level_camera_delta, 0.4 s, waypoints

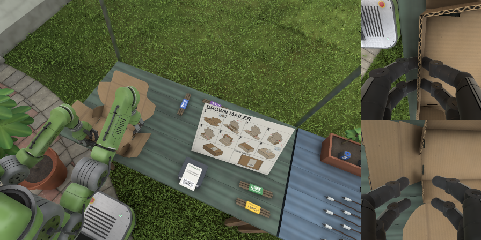R -208 914 461, -10 99 -1, -92 -9 39, 32, tips 18 -24 146, 18 24 147, -18 23 146, -18 -24 147. L -429 1022 430, 17 99 -5, 41 -3 91, 0, tips 18 6 146, 18 -6 145, -18 -8 143, -18 5 145. Base. Camera 1079, 3 88 48, 100 -3 0

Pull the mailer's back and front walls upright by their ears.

R511526547487495503500t500500500i500500500m500501500r500500500 L500503501499500500500t501474484i500542463m500532479r500465475 B500500500
